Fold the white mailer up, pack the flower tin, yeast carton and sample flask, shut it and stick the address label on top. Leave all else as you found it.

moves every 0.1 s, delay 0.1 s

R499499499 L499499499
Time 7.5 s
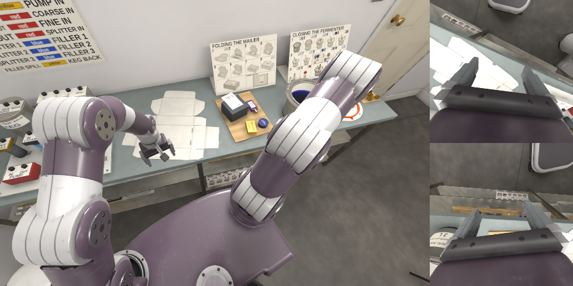C559 R587682349500600500412500452094e566563324 L444677337500600499412499452094e444562296 E471558

R486493504500501500500 L488493507502502500500
R465485511500502500500 L471483519504505501500
R450479515500503500500 L459480526504506502500
R446478516500504500500 L455483530505507502500
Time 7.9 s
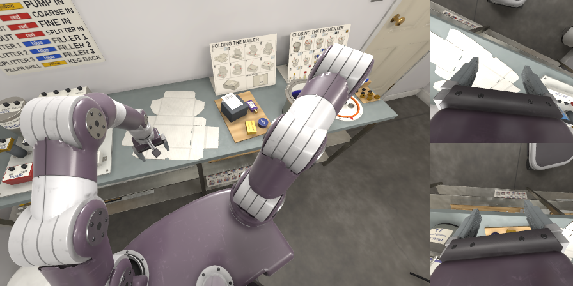C559 R577678352500600500411501454094e560560325 L435672343499600503410500456094e440561296 E471558

R447480516500503500500 L454489531506507502500
R448483516500503501500 L454494532506507503500
R447486516500504501500 L455497531506508503500
R446490517500504501500 L454498532506508503500
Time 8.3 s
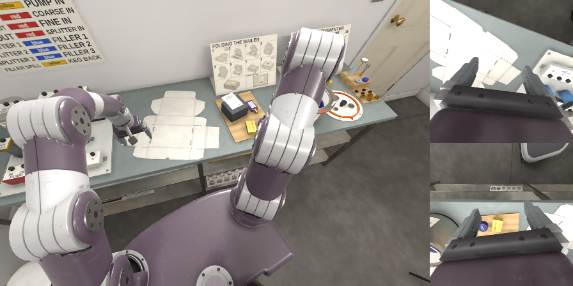C559 R554670360502600500409502459094e544553326 L416668357497599511406501467094e431565298 E471558

R444493517500503502500 L453498532506507503500
R444496517500503502500 L453499532506507503500
R444498517501504501500 L466499523505505502500
R444499518501504501500 L485500509503502501500
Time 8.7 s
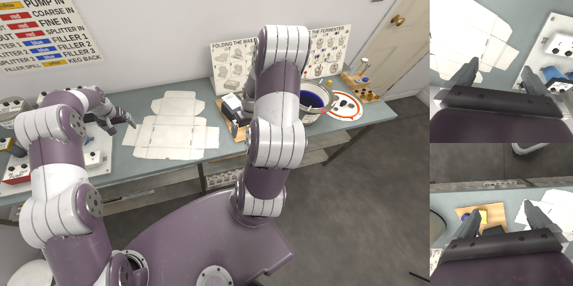C559 R530668368501600500407501464094e531552329 L397668371496598518403500477094e421576303 E471558

R444499517500504501500
R444500517500504501500
R445500518501503502500
R444500518501503502500
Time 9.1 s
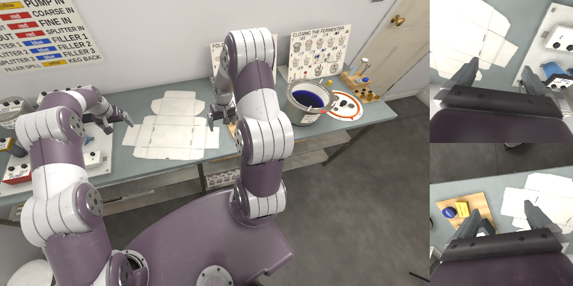C559 R506668376502600500405501470094e517556333 L395668373496598520402500478094e419578304 E471558

R443499518500504501500
R443499517500504501500
R444500517501503501500
R445500518501503501500
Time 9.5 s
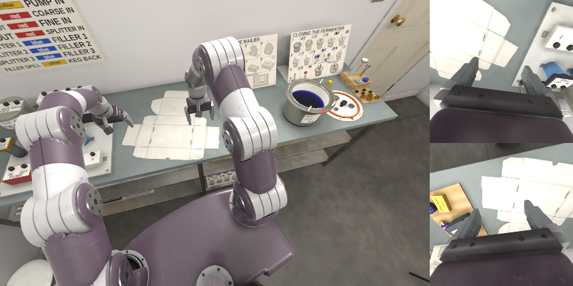C559 R481668384501600500403501475094e504563337 L395668373495598520402500478094e419578303 E471558

R459499513500503501500
R481499505
hold
R501499499
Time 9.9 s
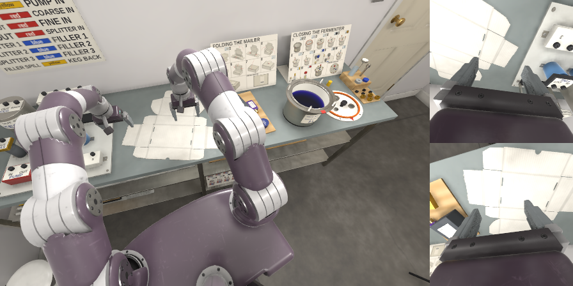C559 R467668388501600499402501478094e495570340 L395668373496598520402500478094e420578303 E471558

R501499499501500501500
L500499499
hold
hold
L500498498
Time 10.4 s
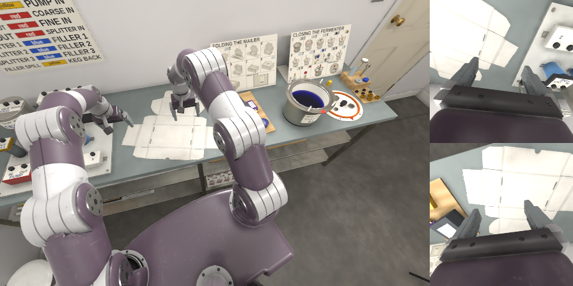C559 R467668389500600500402500478094e495570340 L395668373496598520402500478094e419578303 E471558

hold
hold
hold
B501501499
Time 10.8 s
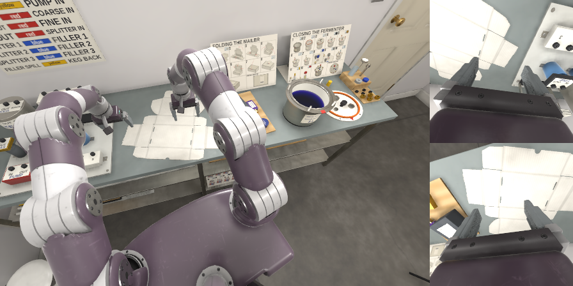C559 R467668389500600500402500478094e495570340 L395668373496598520402500478094e419577303 E471558

B508504491
B521510478
B533516464
L496503503 B542521454
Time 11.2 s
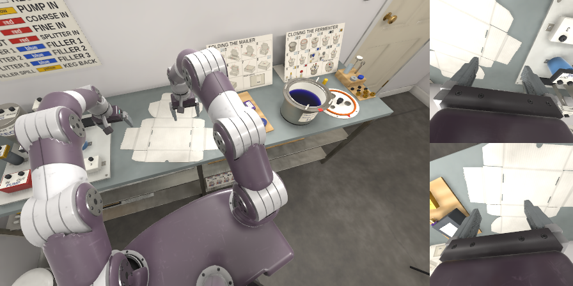C559 R466667390499600500402500478094e493570341 L394667374495598521402500478094e418578303 E471558

B548523449
B549523448
B544521452
B537518460
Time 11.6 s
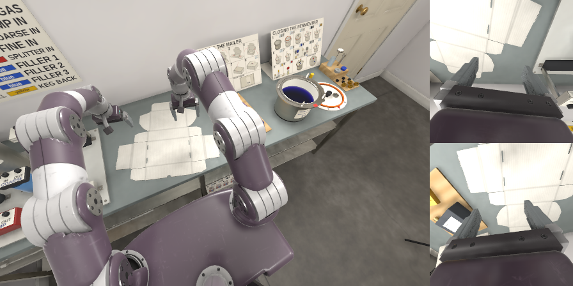C559 R468668389500600500402500478094e497570338 L395668373496598520402500478094e422578300 E471558

B525512472
B512506486
hold
hold
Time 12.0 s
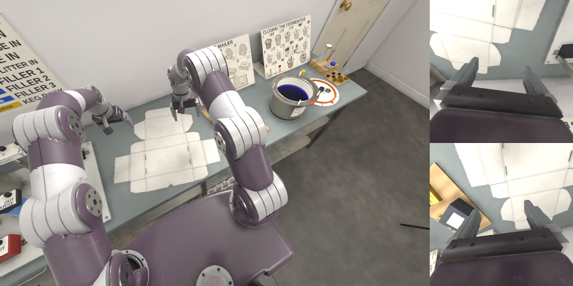C559 R468668388500600500402500478094e497569338 L396668372496598520402500478094e421577301 E471558

hold
hold
hold
hold
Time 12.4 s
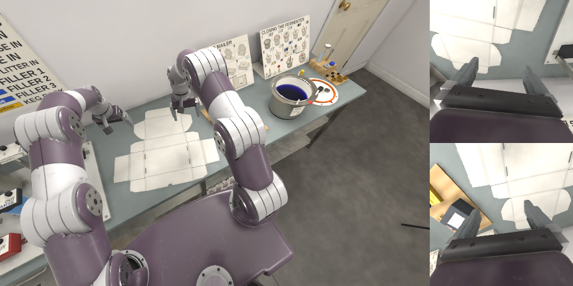C559 R467668389500600500402500478094e495570340 L395668373496598520402500478094e419578303 E471558

hold
hold
hold
hold
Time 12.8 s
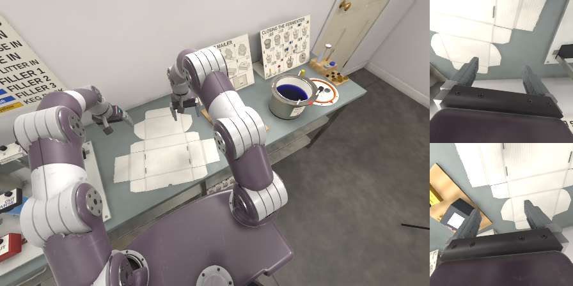C559 R467668389500600500402500478094e495570340 L395668373496598520402500478094e419577303 E471558

R500502500e499505501 L500503499e499505501
R500508499e499511501 L500509499e499512501
R500516498e499518501 L500515499e500519501
R500522499e499523502 L500521499e499523501
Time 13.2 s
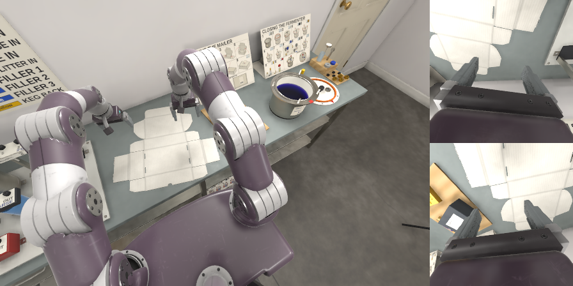C559 R467668389500600500402500478094e495569340 L395668373496598520402500478094e419577303 E471558

R501525499e499525503 L501524499e499525502
R501522499e500523501 L501522499e499523501
R500520499e500522501 L500520499e499522501
R500516499e500520501 L500517499e499521501
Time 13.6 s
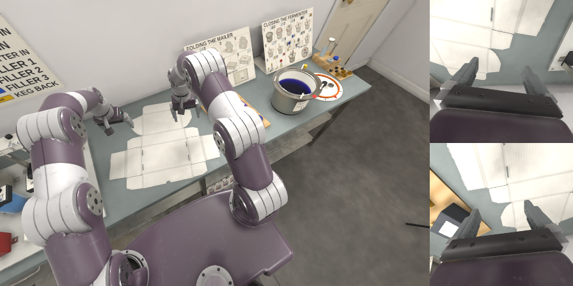C559 R467670389500600500402500478094e495570340 L395670373496598520402500478094e419578304 E471558

R500517499e500520501 L500517499e500521501
R501518499e500521501 L500517499e500521501
R501518499e500521501 L501518499e500521500
R500518499e500521500 L501518498e500521500
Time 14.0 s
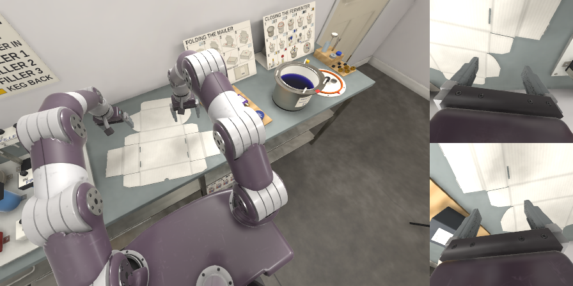C559 R467670389500600500402500478094e495570340 L395670373496598520402500478094e419577304 E471558

R500514499e500519499 L500514499e500519499
R500507499e500512499 L500507499e500513500
hold
hold
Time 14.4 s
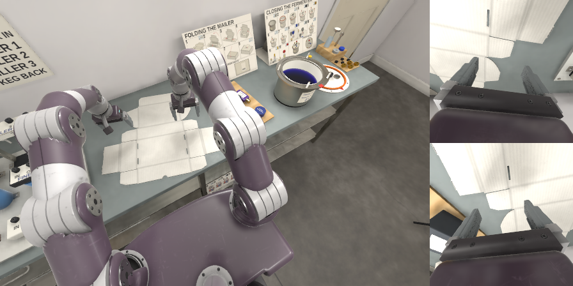C559 R467668389500600500402500478094e495570339 L395667373496598520402500478094e419577303 E471558

hold
hold
hold
E510503
E535509
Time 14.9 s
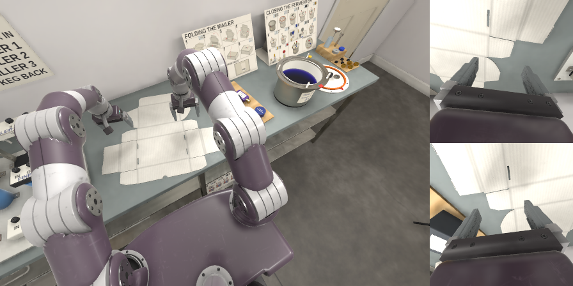C559 R467668389500600500402500478094e495570340 L395668373496598520402500478094e419578303 E471558

E567517
E590523
E595525
E579521
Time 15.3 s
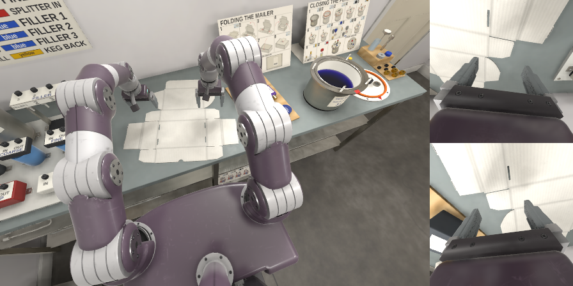C562 R503667393500600500400500501094e520569339 L429667394500598521400500501094e437577321 E484562

hold
hold
hold
hold
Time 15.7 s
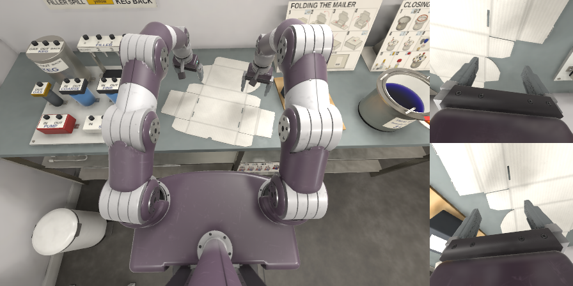C566 R545666387500600500404500528094e547568331 L474666408506598520404500527094e462576335 E499566

hold
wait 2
R504513499501500502491 L499514499498500498491
R508526499501500504482 L499529500496500497482
R510532499501499505500 L499535502495500496500
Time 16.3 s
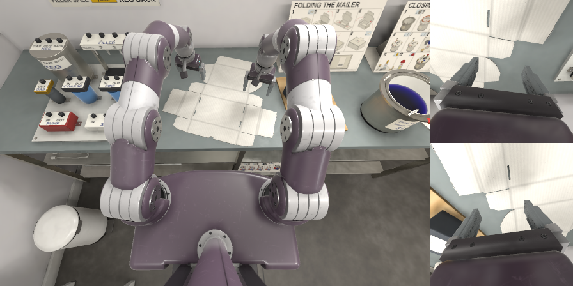C566 R547668387499600501404499528085e548569332 L475668408507598518404501528086e463578337 E500566

R509530499502499505500 L499533501495501496500
R505524499 L500525500497501497500
R501517499501500501500 L501517498
R499513499 L501514498
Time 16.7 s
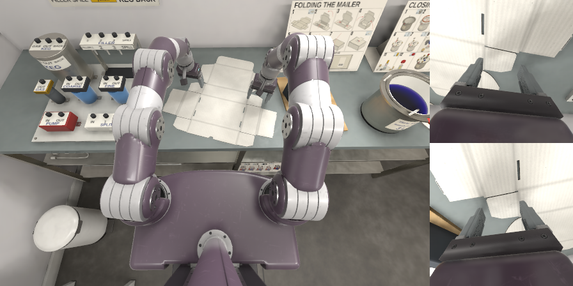C566 R551681387493600502404492527076e552577334 L475683409512599511405508529076e461591341 E500566

R499512499 L501513499
R499507499 L501508499
R499504499500500501500
hold
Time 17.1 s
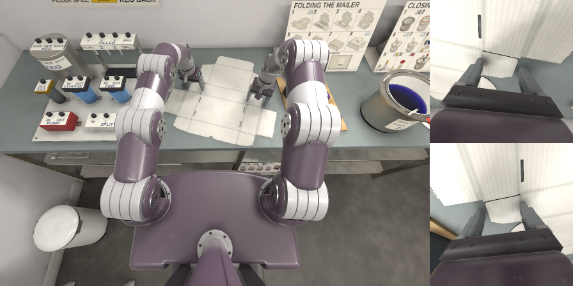C566 R551686388493600503404492527076e552581337 L476687409512599512405508529076e462595343 E500566

L500503499499500499500
hold
R499504499
L501503499
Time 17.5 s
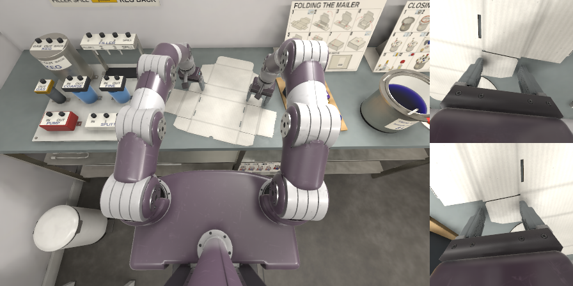C566 R551685388493600502404493527076e552581337 L476687409511599511404508529076e462595343 E500566

R496502500 L503502498
R494501501500500502497 L506501497500500499497
R492501501 L508501497
R493500501500500501497 L507501497499500498497
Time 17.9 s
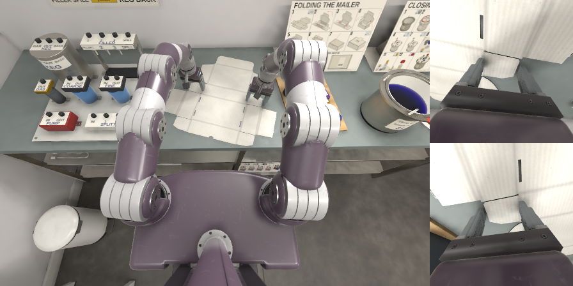C566 R550685388493600502404493528074e552581337 L477687409511599512404507528074e462595343 E500566

R494501500 L505501497
R494500501 L505500497
R495499500
R495497500 L505498497
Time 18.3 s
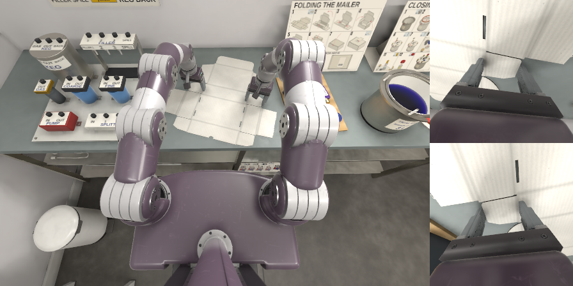C566 R549686388494600502404494528073e551581337 L477687408511599511404507528073e463594342 E500566

R495495500 L505496497
R494494500501499502500 L504495495500499498500
R491495498501496502500 L498496485500496498500
R488497495501493502500 L493498474499493498500
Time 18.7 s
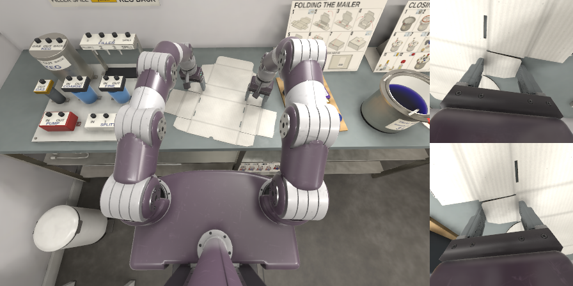C566 R548684388494600502404494526073e551580336 L477686407511599512404507527073e463593341 E500566

R485498493501491502500 L490499468499491498500
R485499493500491502500 L490499468499491498500
R484499493500491502500 L490500468499490498500
R484499493500491503500 L491500468499490498500
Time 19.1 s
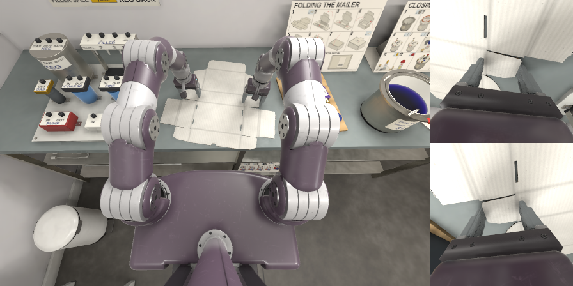C566 R544684385494600501401494514073e549578335 L471686395509599514401507515073e461581337 E500566

R483499492500491503500 L491500467499491498500
R484498492501491502500 L492498469498492499500
R486491494500494502500 L498491480498494499500
R489483497 L505484493
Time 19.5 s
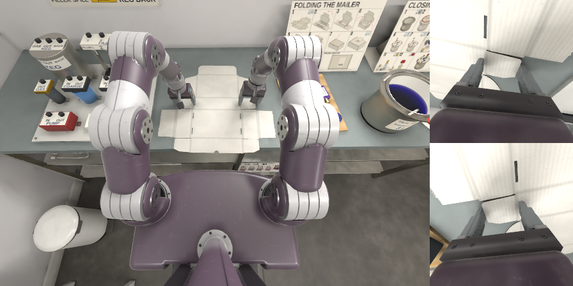C566 R540683382493600500400493501074e546577334 L466685383507599514400507502073e458573332 E500566

R489481499 L510481498
R487482499 L513482498
R485483499 L515483499500500497500
R485486499 L515486499
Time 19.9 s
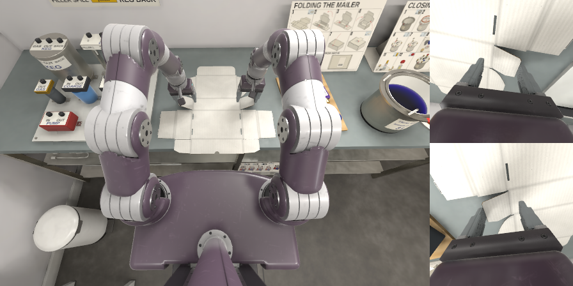C566 R536675383493600500400493500073e544572332 L468677382507599514400507501073e459567329 E500566

R489493499500500502497 L511493499
R495499499 L506499499500500498497
hold
R497502499500500502497 L504502499500500498497
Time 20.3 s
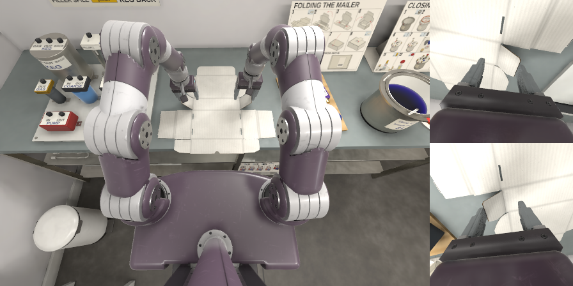C566 R533672383493600500400493500070e542569331 L471673382507599514400507501070e461564328 E500566

hold
R498502499500499502497 L503503499500500498497
hold
R497503499500500502497 L503504499500499498497
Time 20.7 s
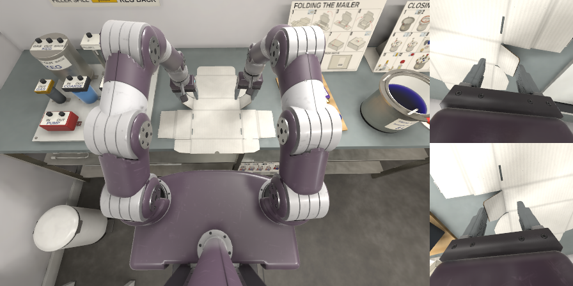C566 R534671383493600500400493500067e542569331 L471673383507599514400507501066e461564328 E500566

hold
R497503499499500502497 L504504499500500498497
hold
R497504499500500502497
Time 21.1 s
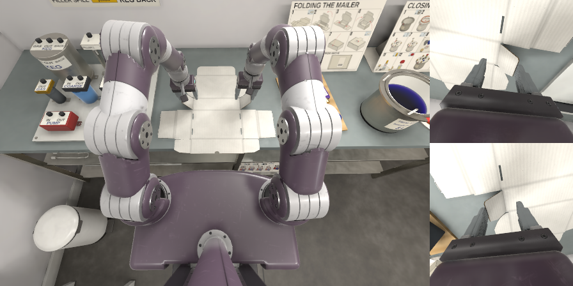C566 R534671383493600500400493500063e542569331 L471673383507599514400507501063e461564328 E500566

hold
R497504499499500502497
hold
R497505499500500503497
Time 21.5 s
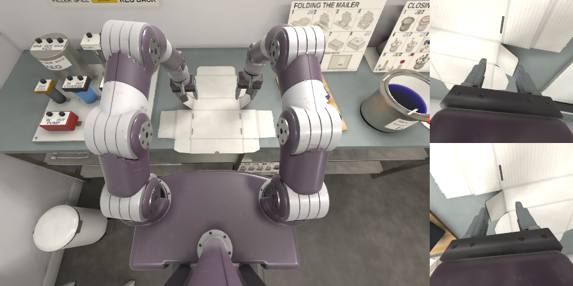C566 R534671383494600500400494500060e542569331 L471673383507599514400506501063e461564328 E500566

hold
R496505499
hold
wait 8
L504504499500500497497
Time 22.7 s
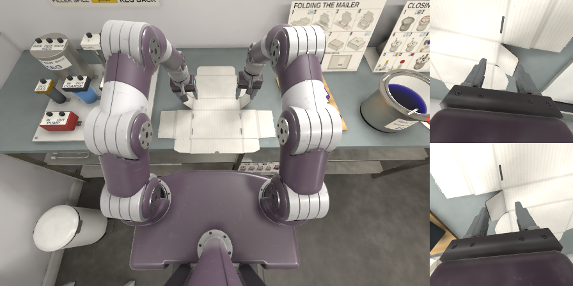C566 R534671383493600501400493500058e542569331 L471673383507599514400506501063e461564328 E500566

hold
hold
L503505499499500498497
hold
